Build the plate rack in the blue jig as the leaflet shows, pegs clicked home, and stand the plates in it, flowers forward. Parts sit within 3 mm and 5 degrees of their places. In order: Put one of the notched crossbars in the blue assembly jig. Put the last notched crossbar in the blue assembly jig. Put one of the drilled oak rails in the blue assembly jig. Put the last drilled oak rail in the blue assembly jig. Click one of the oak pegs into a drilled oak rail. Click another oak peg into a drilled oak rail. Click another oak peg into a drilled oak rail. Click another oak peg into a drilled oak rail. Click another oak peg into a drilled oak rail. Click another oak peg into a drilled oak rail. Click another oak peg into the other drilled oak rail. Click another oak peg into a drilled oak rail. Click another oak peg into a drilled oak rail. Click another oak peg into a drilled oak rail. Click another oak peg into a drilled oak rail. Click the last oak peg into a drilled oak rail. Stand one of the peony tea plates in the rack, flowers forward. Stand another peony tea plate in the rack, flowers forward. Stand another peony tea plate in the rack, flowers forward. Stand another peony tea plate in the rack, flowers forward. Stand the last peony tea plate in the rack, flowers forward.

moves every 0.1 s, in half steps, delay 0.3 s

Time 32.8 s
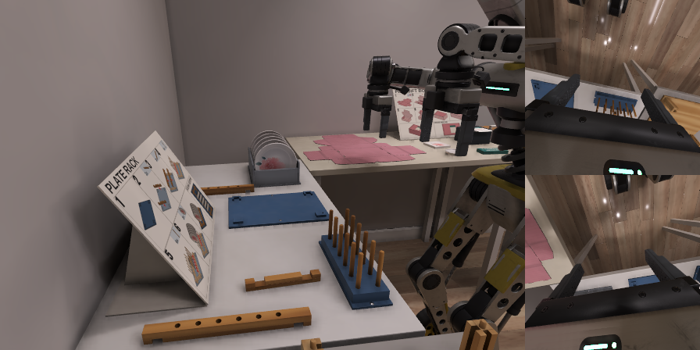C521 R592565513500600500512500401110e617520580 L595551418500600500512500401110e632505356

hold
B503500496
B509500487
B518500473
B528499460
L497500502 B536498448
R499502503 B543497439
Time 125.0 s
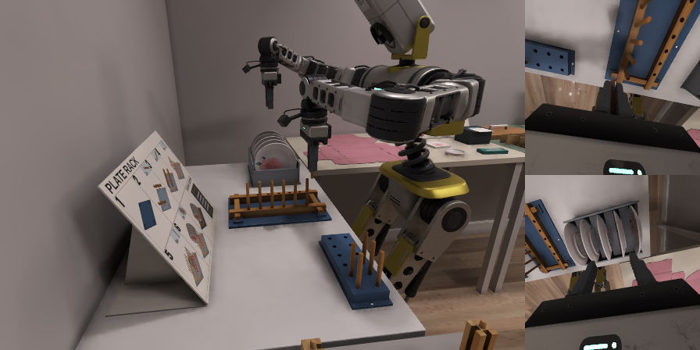C521 R504546555500600500491500600058e550515605 L529574456501600500490500600008e553526385

L489568570
L493584543
L498576518
L501554504
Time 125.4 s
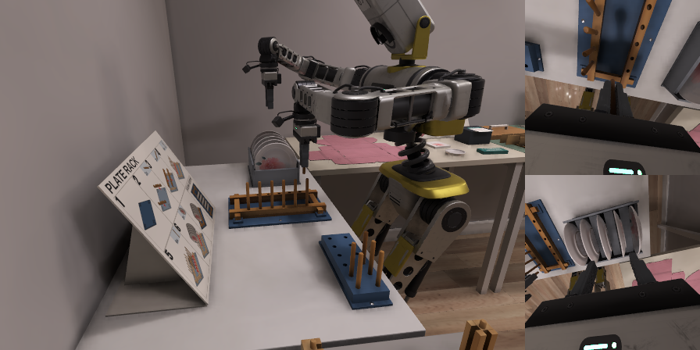C521 R504546555500600500491500600058e550515605 L527581477501600500490500600008e541528405

L499528498
hold
hold
hold
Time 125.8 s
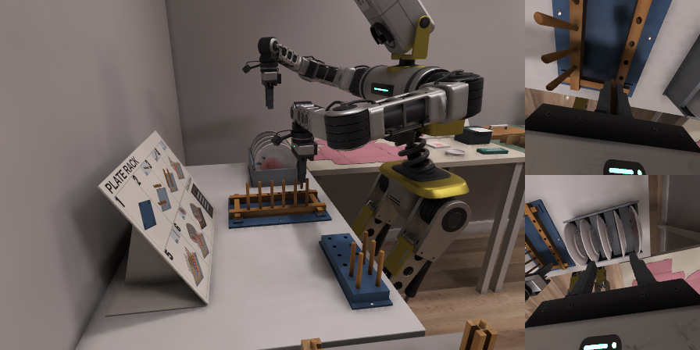C521 R504546555500600500491500600058e550515605 L526595481500600500490500600008e540536410

L498502518
L497504531
L497510528
L497514514
L499518506
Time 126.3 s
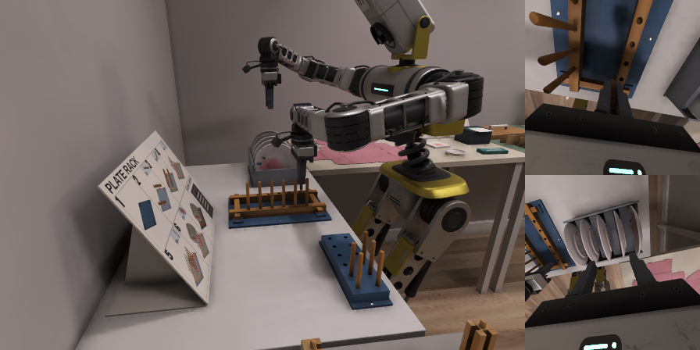C521 R504546555500600500491500600058e550515605 L526595482500600500490500600008e539537411

L500520500
L500524500
L500528500
L500530500
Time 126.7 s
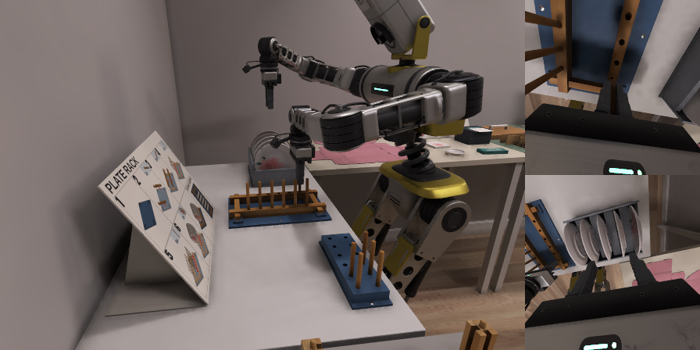C521 R504546555500600500491500600058e550515605 L525598486500600500490500600008e539539415

L500530500
L500524500
hold
hold
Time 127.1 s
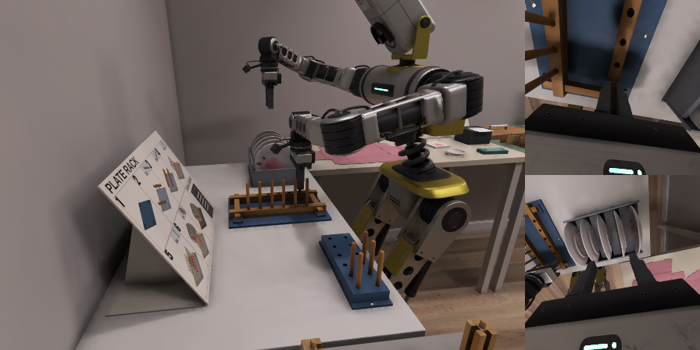C521 R504546555500600500491500600058e550515605 L525603486500600500490500600008e539541415

L500512500
L500504500500500500513
L500502500
hold
hold
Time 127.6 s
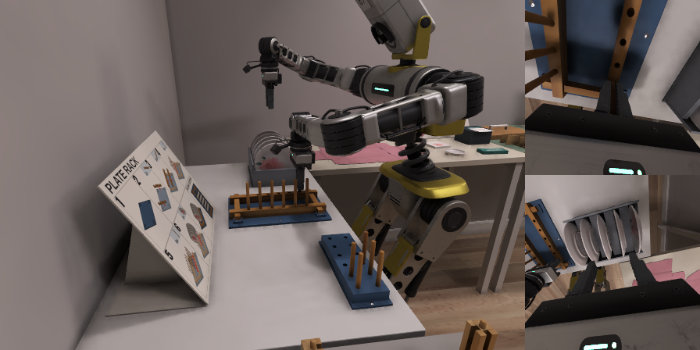C521 R504546555500600500491500600058e550515605 L525603486500600500490500600008e539541416

L500494500
L500472500
L500446500
L499420498
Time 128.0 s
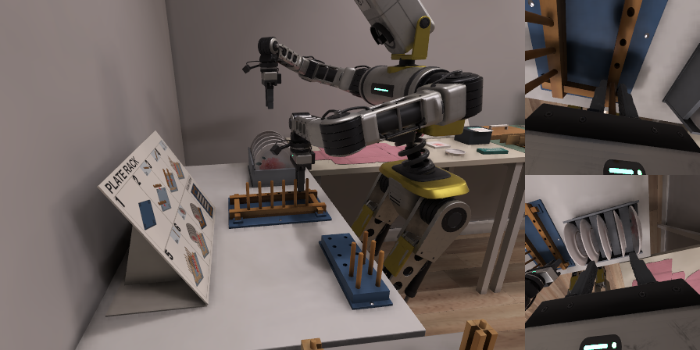C521 R504546555500600500491500600058e550515605 L525603486500600500490500600021e539541416

L501406494
L507410474
L513426448
L518456423
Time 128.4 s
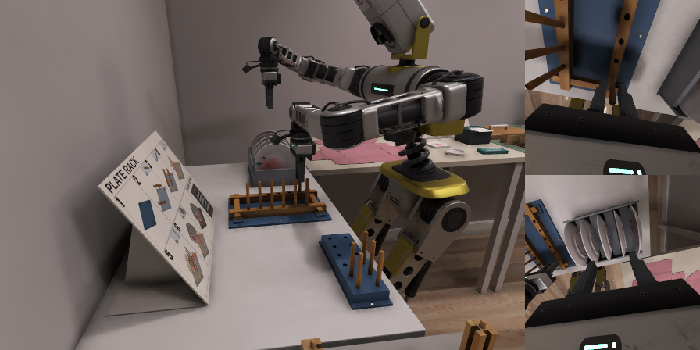C521 R504546555500600500491500600058e550515605 L525592486500600500490500600021e538536415

L523484405e539488411
L525500397e553494399
L524502395
L525502397
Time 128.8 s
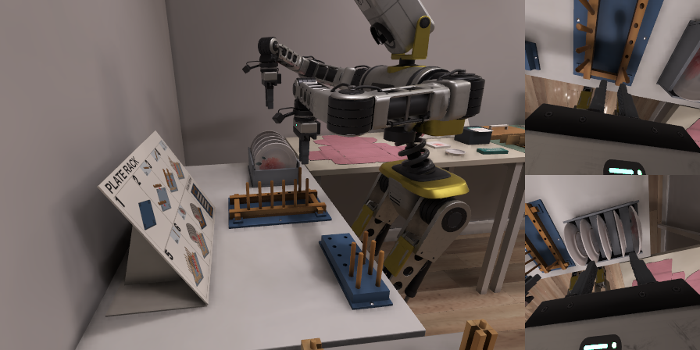C521 R504546555500600500491500600058e550515605 L528577476500600500490500600021e541528405

L525502397
L525500397
L525500397
L525500397
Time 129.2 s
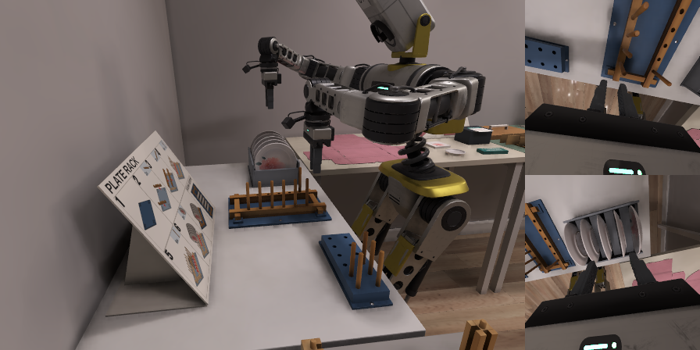C521 R504546555500600500491500600058e550514605 L533577453500600500490500600021e554527384

L525500397
L526500396
L526500396
L525500397
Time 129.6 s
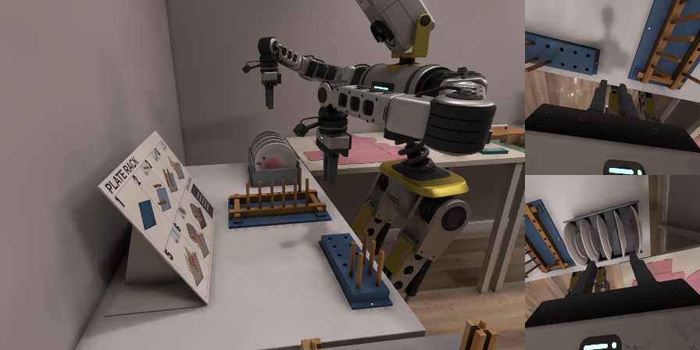C521 R504546555500600500491500600058e550514605 L538577434500600500490500600021e574527368

L523502398
L522512401
L520524412
L514534445
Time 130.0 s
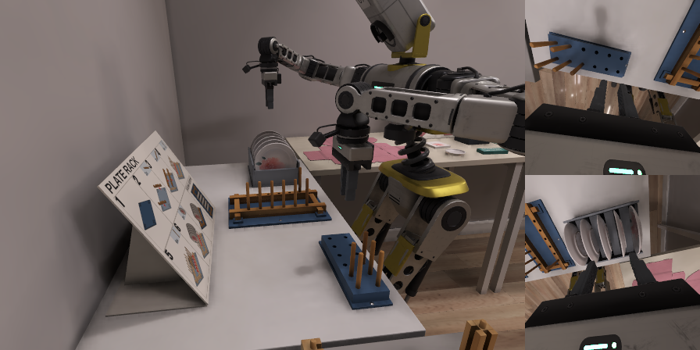C521 R504546555500600500491500600058e550514605 L543577412500600500490500600021e597526360

L504536478
L499524496
hold
L500500500
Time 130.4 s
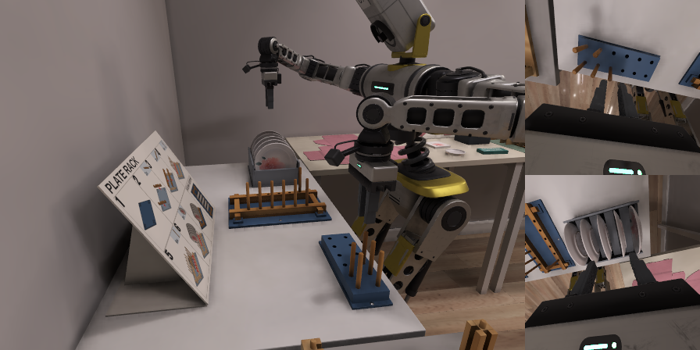C521 R504546555500600500491500600058e550514605 L548581391500600500490500600021e613525359

hold
L500504500
L501524502
L501550502
L500574500
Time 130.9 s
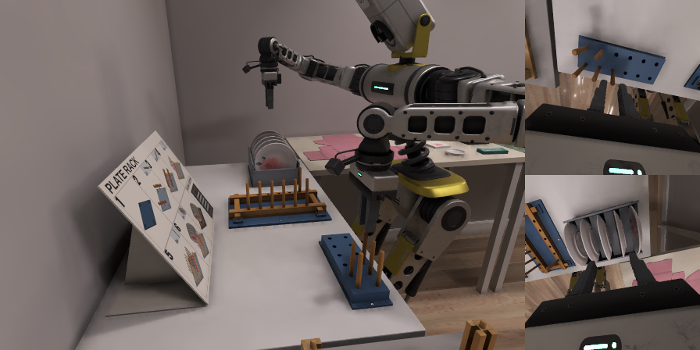C521 R504546555500600500491500600058e550514605 L548584391500600500490500600021e613525359

L500586500
L500572500
L500548500
L500524500
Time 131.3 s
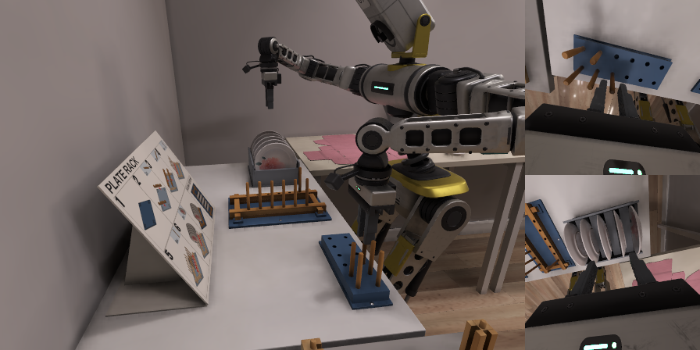C521 R504546555500600500491500600058e550514605 L548594391500600500490500600021e612527359

hold
hold
L500500500500500500479
hold
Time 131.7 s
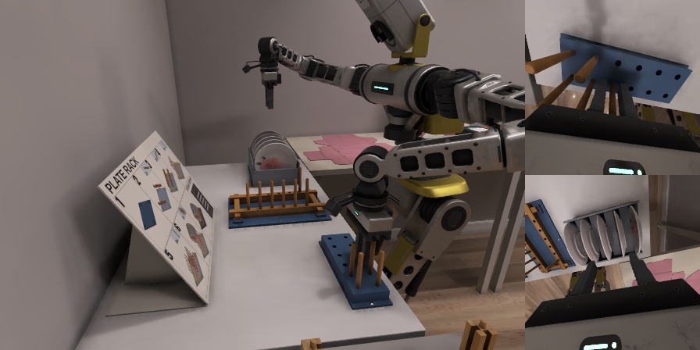C521 R504546555500600500491500600058e550514605 L548605391500600500490500600021e609529359

hold
hold
L500494500
L500472500
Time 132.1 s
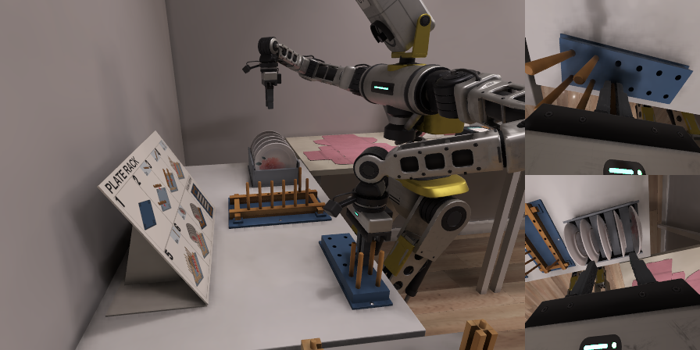C521 R504546555500600500491500600058e550514605 L548605391500600500490500600008e609529359

L500442500
L499414503
L498398508
L490400528
L481412551
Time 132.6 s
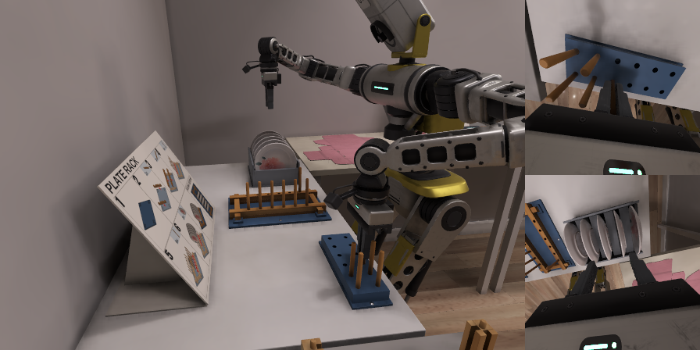C521 R504546555500600500491500600058e550514605 L548599391500600500490500600008e611528359

Re499500498 L473440578e423496504
L467468594e400492509
L464488604e390496519
L463496607e387502530
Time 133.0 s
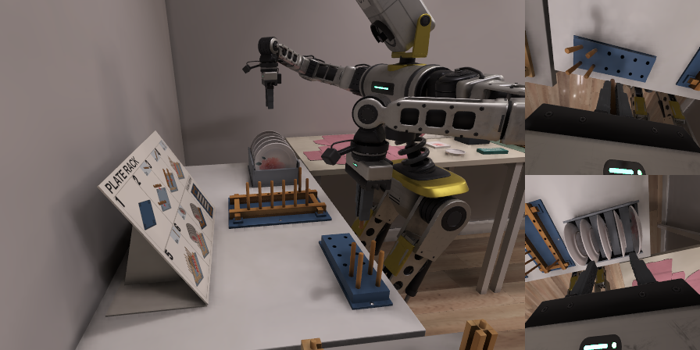C521 R504546555500600500491500600058e550514605 L546579397500600500490500600008e608526359

L461500608
L463502607
L463502607
L463500607
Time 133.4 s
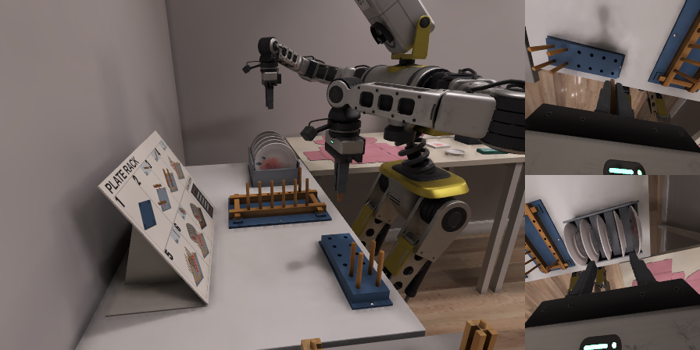C521 R504546555500600500491500600058e550514605 L539574418500600499490501600008e585525363

L463500607
L463500607
L463500607
L463504607
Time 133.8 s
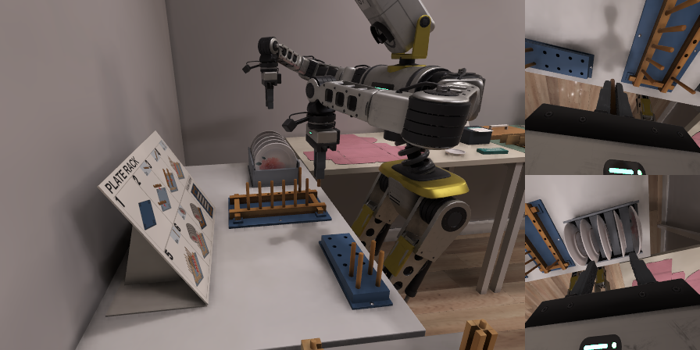C521 R504546555500600500491500600058e550514605 L531574441500600499490501600008e562526377

L464520601
L468540592
L475568567
L486588543
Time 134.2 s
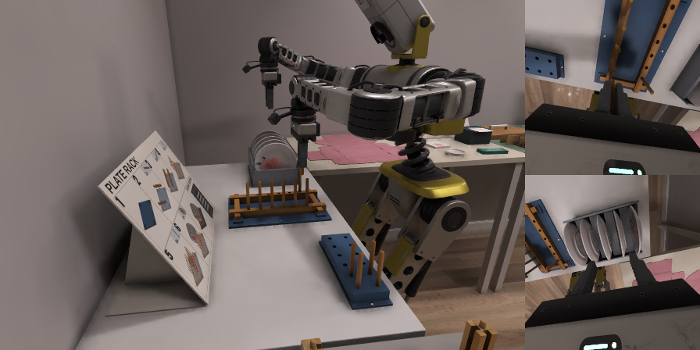C521 R504546555500600500491500600058e550514605 L523575464500600499490501600008e545526396

L493580519
L498556504
L499528498
L502510499
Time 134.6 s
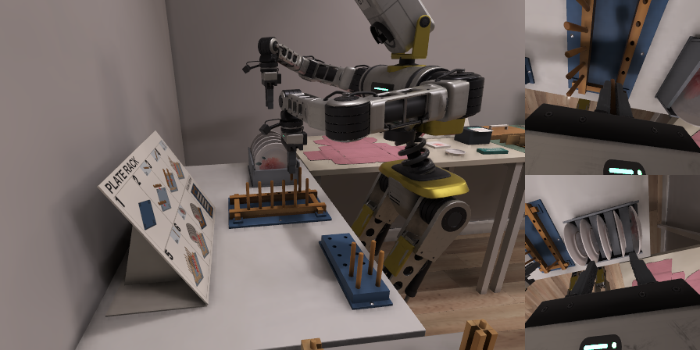C521 R504546555500600500491500600058e550514605 L518588479500600500490501600008e539533411

hold
hold
L498500516
L498502533
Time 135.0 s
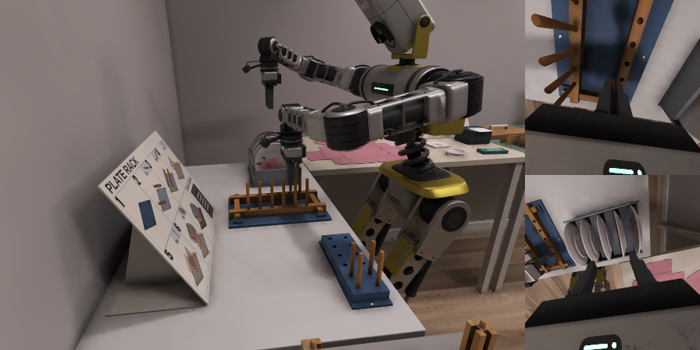C521 R504546555500600500491500600058e550514605 L517595480500600500490500600008e540537411

L498508530
L498514516
L501518504
L501520502
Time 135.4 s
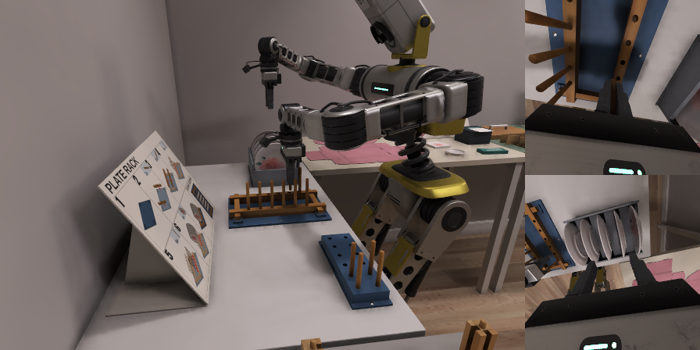C521 R504546555500600500491500600058e550514605 L517596483500600500490500600008e539537414

L500524500
L500528500
L500540500
L500548500
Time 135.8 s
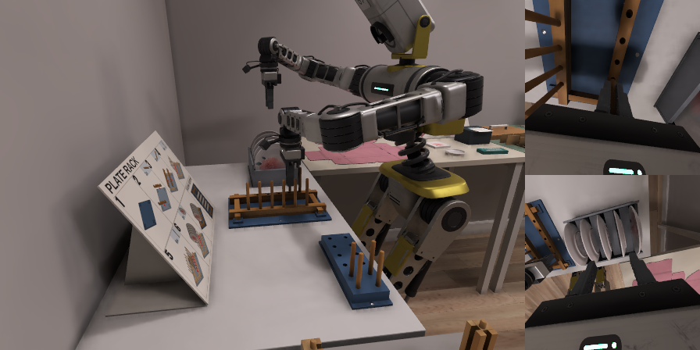C521 R504546555500600500491500600058e550514605 L517599485500600500490500600008e538539416

L502540499
hold
hold
hold
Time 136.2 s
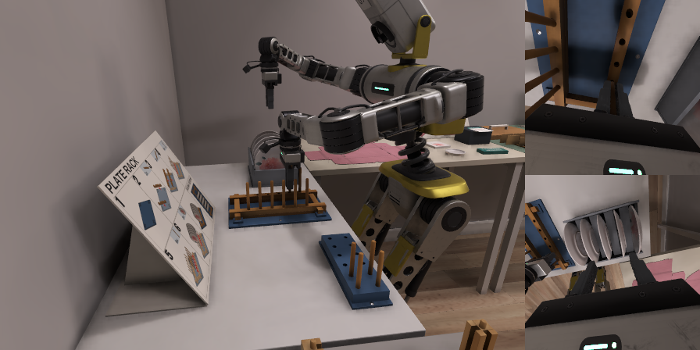C521 R504546555500600500491500600058e550514605 L516602485499600500490500600008e539540417

L503538498
L503546498
hold
L505548497
hold
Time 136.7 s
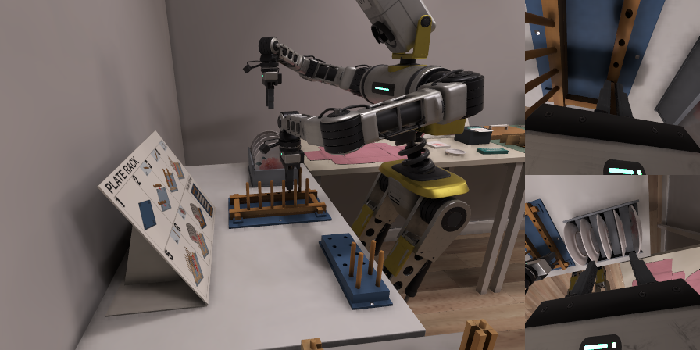C521 R504546555500600500491500600058e550514605 L516602485499600500490500600008e539540417

hold
L505530497
L505512497
L504492495
L505476489e499480488
L503474479
